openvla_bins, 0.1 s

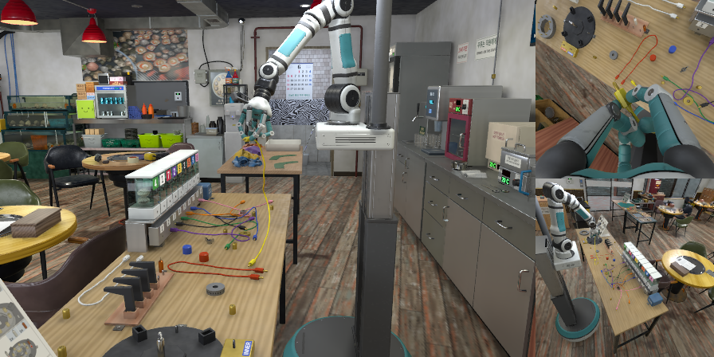R -65 -142 1447, -28 93 -25, 46 35 81, 39, tips 0 28 100, 13 -2 144, 16 22 108, -16 22 109, -13 -2 144. Base. Camera 1418, -1 -98 -21

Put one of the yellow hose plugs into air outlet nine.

126 113 117 127 125 126 62 128 128 128 128 128 128 128 128 128 128 128 128 128 128 128 128 128 128
